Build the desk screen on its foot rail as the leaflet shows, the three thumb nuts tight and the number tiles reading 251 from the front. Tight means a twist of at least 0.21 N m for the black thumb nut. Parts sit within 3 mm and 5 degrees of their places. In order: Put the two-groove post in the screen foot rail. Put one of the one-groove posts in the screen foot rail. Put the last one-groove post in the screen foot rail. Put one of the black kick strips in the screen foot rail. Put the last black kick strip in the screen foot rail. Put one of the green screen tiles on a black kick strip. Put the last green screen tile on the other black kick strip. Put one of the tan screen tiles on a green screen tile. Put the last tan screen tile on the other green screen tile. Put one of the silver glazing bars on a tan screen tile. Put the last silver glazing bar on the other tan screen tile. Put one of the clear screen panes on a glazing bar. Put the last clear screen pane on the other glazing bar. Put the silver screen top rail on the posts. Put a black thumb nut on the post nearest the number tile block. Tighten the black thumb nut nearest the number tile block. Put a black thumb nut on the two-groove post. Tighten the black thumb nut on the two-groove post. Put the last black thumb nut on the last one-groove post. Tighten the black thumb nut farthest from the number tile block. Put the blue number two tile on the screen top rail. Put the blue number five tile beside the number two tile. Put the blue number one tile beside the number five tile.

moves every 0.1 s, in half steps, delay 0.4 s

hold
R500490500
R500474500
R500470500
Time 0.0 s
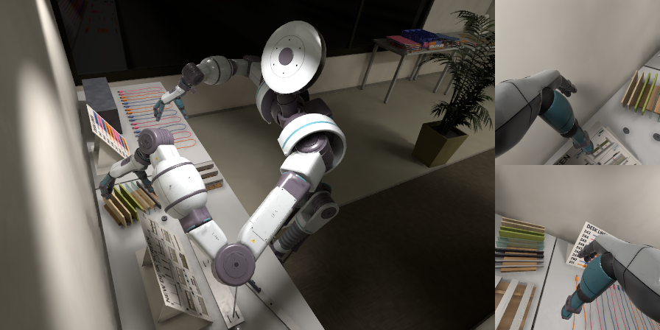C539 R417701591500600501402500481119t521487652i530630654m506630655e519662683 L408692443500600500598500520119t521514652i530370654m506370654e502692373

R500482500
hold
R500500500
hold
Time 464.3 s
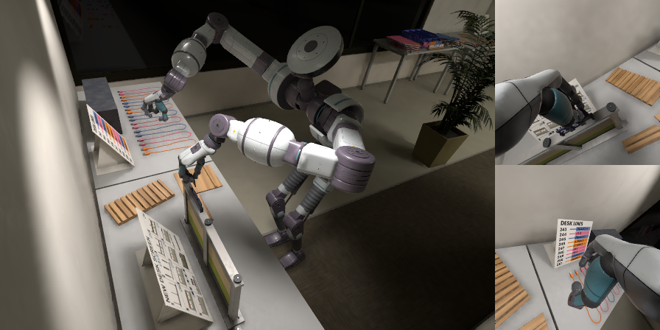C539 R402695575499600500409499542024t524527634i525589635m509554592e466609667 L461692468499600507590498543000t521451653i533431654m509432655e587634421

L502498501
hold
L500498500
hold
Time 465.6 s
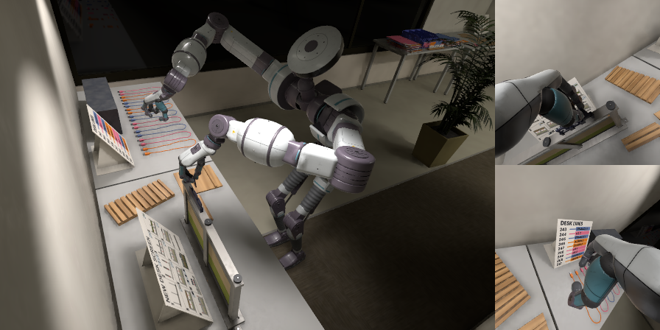C539 R402695575499600500409499542024t524527634i525589635m509554592e466609667 L461696468503600507591495542000t521451653i533431654m509432655e585636421

L498518499
L500516500
hold
hold
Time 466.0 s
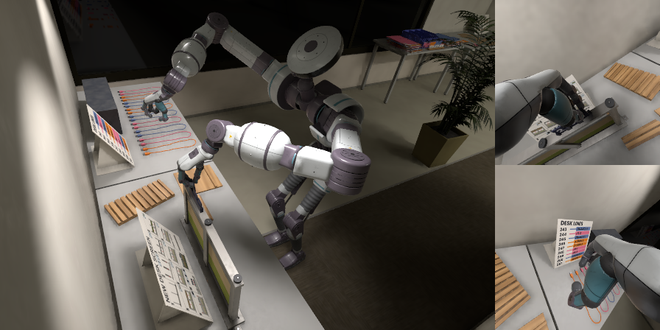C539 R402695574499600500409499542024t524527634i525589635m509554592e466609667 L459699468503600506591494541000t521451653i534431654m508433655e584637421

L501508498500500500500
hold
hold
L503494499e504488502
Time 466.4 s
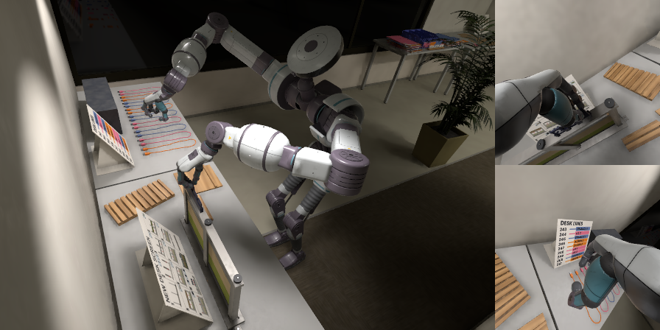C539 R402695575499600500409499542024t524527634i525589635m509554592e466609667 L459701468503600506591495541000t521451653i534431654m508433654e584638421

L504478497
L507456499
L511442501498502499500
L510458503
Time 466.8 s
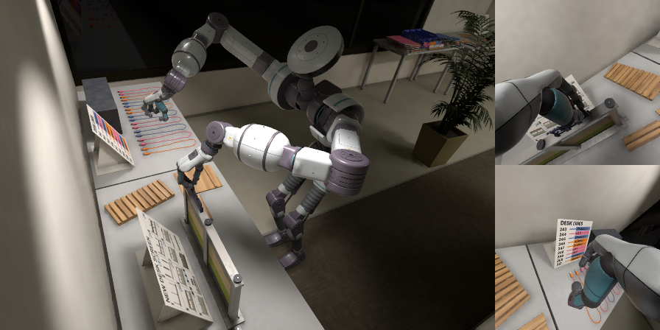C539 R402695575499600500409499542024t524527634i525589635m509554592e466609667 L459701468503600506591495541000t521451653i534431654m508433654e584637421

L505482503
hold
hold
L498500499
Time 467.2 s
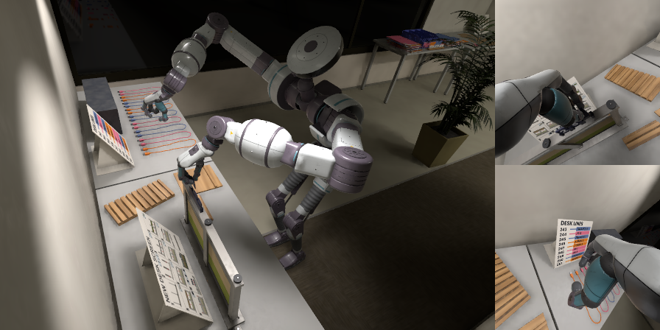C539 R402695574499600500409499542024t524527634i525589635m509554592e466609667 L461692468503600505591495541000t521451653i534431654m508433654e586634422

hold
L500500500
L500512500502500505500
L498524499503500511500
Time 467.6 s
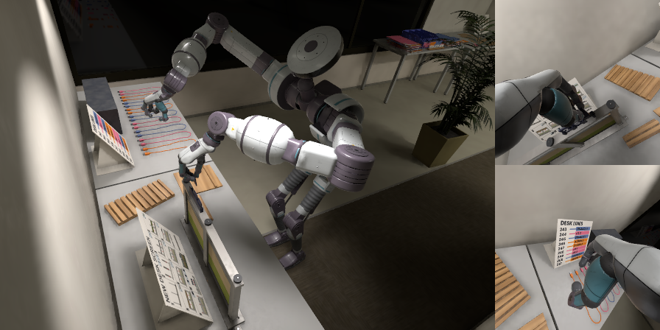C539 R401695574500600500409499542024t524527634i525589635m509554592e466609667 L461691468504600505591495541000t521451653i534431654m508433654e586634422

L498530499
L496526498e504506497
L493518496
L488508496
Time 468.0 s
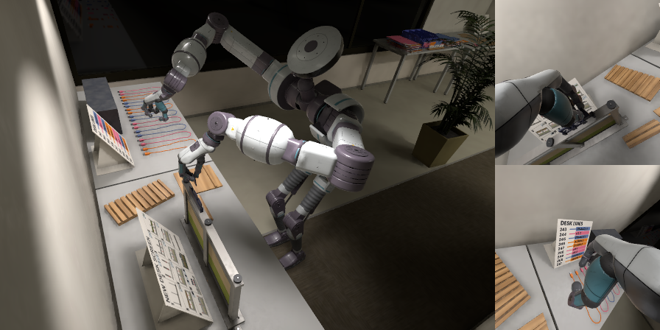C539 R402695575499600500409499542024t524527634i525589635m509554592e466609667 L461693468502600506591496541000t521451653i534431654m508433654e587636421

L492512498
L498518499
L501516498
L501506498501500503500
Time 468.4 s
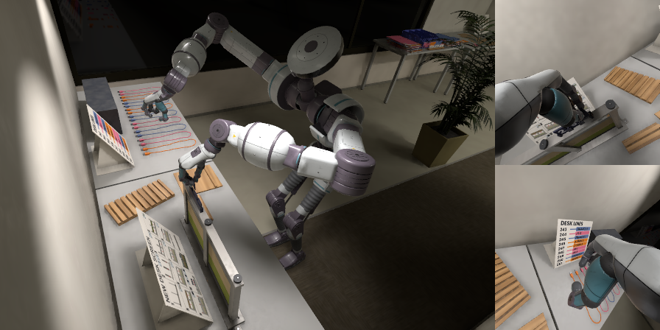C539 R402695574499600500409499542024t524527634i525589635m509554592e466609667 L460697468499600507591498540000t521451653i534431654m508433654e587637421

L500500500
hold
hold
hold
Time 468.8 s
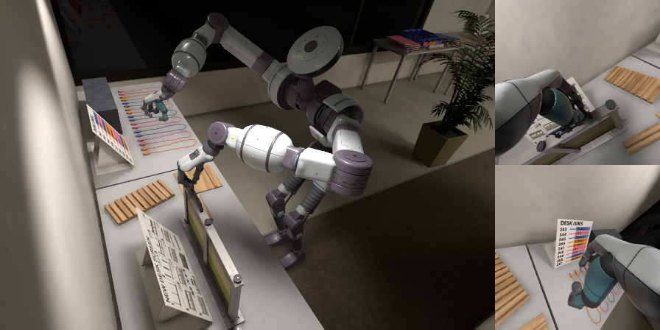C539 R402695574499600500409499542024t524527634i525589635m509554592e466609667 L459700467499600507591498540000t521451653i534431654m508433654e587638420

hold
L499502497
hold
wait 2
L501498503493494501500
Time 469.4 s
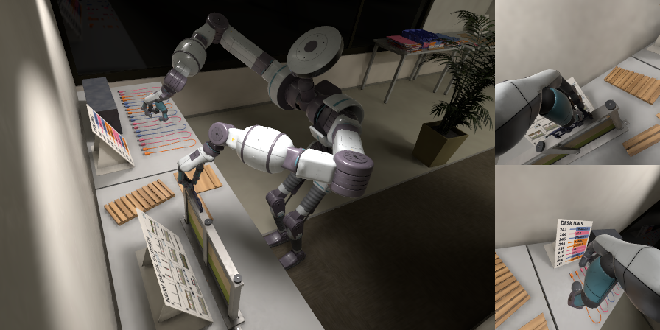C539 R402695574499600500409499542024t524527634i525589635m509554592e466609667 L459700467498600507591499540000t521451653i534431654m508433654e587639420

L504498505486488502500
L503496504487490503500
L501498503
hold
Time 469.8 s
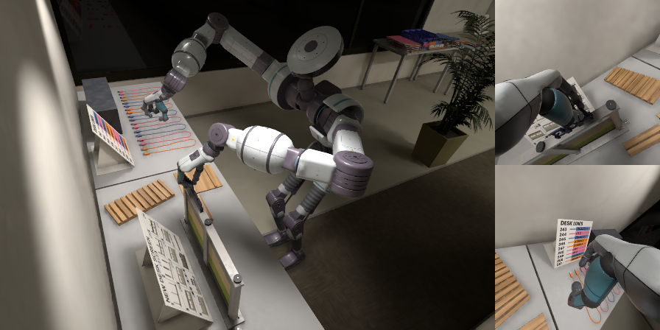C539 R402695574499600500409499542024t524527634i525589635m509554592e466609667 L459700467498600506591500542000t521451653i534431654m508433654e586638420

hold
hold
hold
L499504502
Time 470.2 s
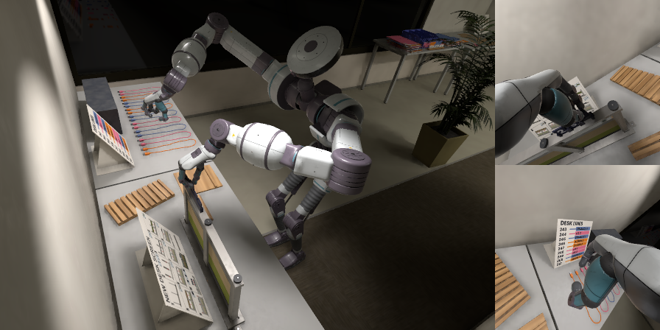C539 R402695575499600500409499542024t524527634i525589635m509554592e466609667 L459700467497600500589503546000t521451653i534431654m508433654e585637421

L500510500
L500514500
L498514499
hold
L500504500
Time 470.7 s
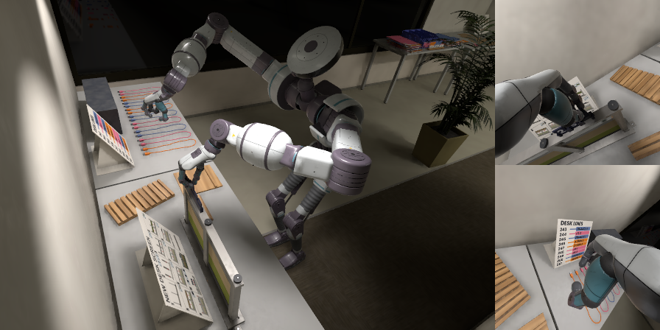C539 R402695574499600500409499542024t524527634i525589635m509554592e466609667 L459700468497600500589503546000t521451653i534431654m508433654e585637421

hold
hold
hold
L500512500
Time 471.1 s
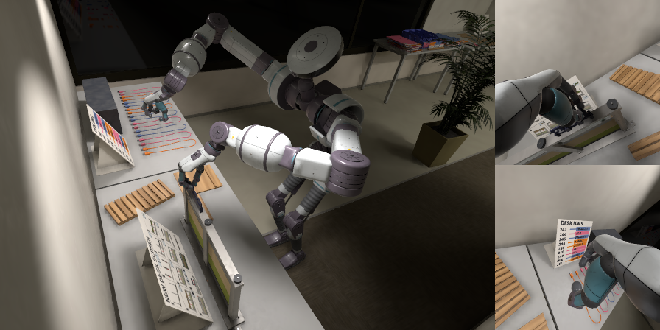C539 R402695574499600500409499542024t524527634i525589635m509554592e466609667 L459702467497600500589503546000t521451653i534432654m508433654e584638421

L500520500
L500522500e497500501
L500514500e500498500
hold
